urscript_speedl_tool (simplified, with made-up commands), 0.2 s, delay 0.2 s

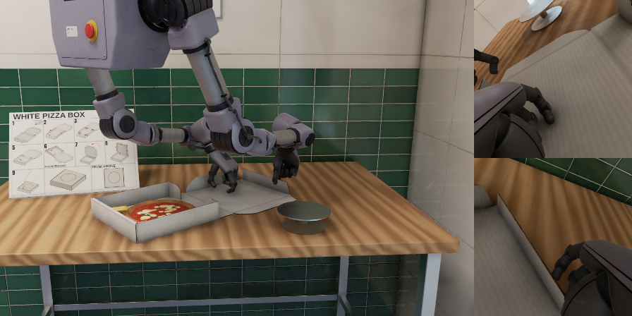R 140 466 1508, -19 97 -14, 33 20 92, 35, tips 16 13 111, 24 82 113, 5 44 74, -11 40 66, -27 38 60. L -49 500 1537, -8 99 6, -83 -11 55, 33, tips 15 -14 111, 24 -79 111, 5 -43 74, -11 -40 66, -27 -38 60. Base. Camera 506, 0 24 97, 100 0 0

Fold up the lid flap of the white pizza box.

right: speedl(in_tool([0.006, -0.022, 0.068, 0.00, 0.00, 0.00]), a=5)
right: rq_move(171)
right: set_thumb([0.000, 0.000, 0.000])
right: set_index([0.000, 0.000, 0.000])
right: set_middle([0.000, 0.000, 0.000])
right: set_ring([0.000, 0.000, 0.000])
right: set_little([0.000, 0.000, 0.000])
left: speedl(in_tool([0.000, 0.000, 0.000, 0.00, 0.00, 0.00]), a=5)
left: rq_move(153)
left: set_thumb([0.000, 0.000, 0.000])
left: set_index([0.000, 0.000, 0.000])
left: set_middle([0.000, 0.000, 0.000])
left: set_ring([0.000, 0.000, 0.000])
left: set_little([0.000, 0.000, 0.000])
set_base([0.000, 0.000, 0.00])
